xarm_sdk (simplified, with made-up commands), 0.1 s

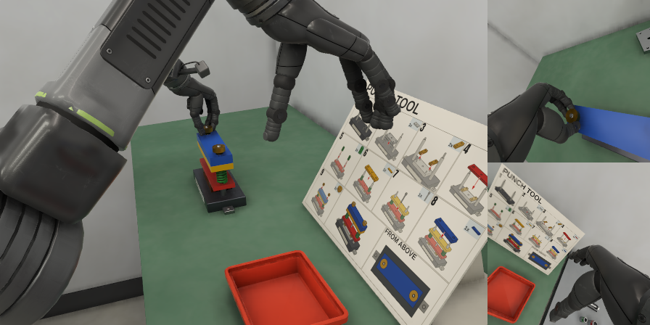R 613 -247 328, 0 0 -100, 100 0 0, 96, tips 15 -12 123, 21 106 124, 4 106 125, -13 107 122, -28 104 102. L 572 347 142, 0 1 -100, -76 -65 -1, 18, tips 19 -29 124, 23 -65 125, 6 -59 124, -10 -43 56, -22 -42 51. Base. Camera 423 -657 483, 21 89 -40, 96 -26 -7
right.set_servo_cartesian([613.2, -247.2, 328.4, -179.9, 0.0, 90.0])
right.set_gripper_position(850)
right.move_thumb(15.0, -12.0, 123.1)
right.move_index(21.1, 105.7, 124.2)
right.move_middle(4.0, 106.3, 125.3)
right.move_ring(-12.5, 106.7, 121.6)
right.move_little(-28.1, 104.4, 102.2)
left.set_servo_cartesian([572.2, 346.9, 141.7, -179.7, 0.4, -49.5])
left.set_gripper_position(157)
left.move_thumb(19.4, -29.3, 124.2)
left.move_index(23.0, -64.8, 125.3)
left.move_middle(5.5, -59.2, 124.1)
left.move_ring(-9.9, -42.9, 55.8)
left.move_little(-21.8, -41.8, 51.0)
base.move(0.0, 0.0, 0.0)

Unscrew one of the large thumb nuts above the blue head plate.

right.set_servo_cartesian([614.1, -247.8, 327.7, -179.8, 0.0, 90.0])
left.set_servo_cartesian([574.5, 344.2, 142.0, -179.7, 0.4, -50.0])
left.set_gripper_position(25)
left.move_thumb(20.9, -44.8, 119.2)
left.move_index(22.5, -55.8, 122.8)
left.move_middle(5.6, -55.2, 122.1)
left.move_ring(-10.0, -43.0, 55.6)
left.move_little(-21.4, -41.7, 51.0)
base.move(0.1, 0.0, 0.0)
